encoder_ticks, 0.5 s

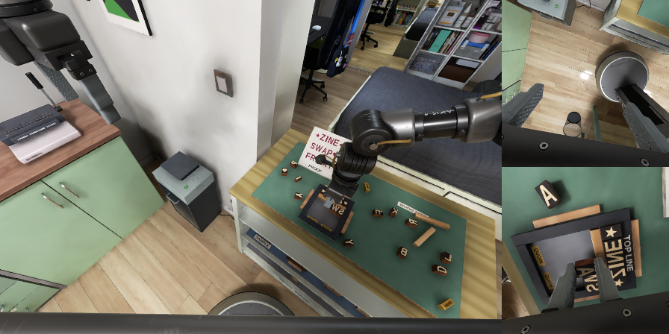R joints 97 35 -120 113 -64 -5 -68, 462 -257 57, 0 0 -100, 80 -60 0, 25. L joints 156 33 -125 115 -75 50 131, 409 270 449, 0 0 -100, -52 -86 0, 110. Torso joints 684. Camera 127 1 630, 64 1 -77, 1 -100 0
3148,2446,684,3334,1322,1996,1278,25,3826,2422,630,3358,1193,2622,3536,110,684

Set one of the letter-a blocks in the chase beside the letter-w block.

3121,2448,678,3315,1337,1975,1257,14,3826,2422,631,3358,1193,2622,3537,110,684
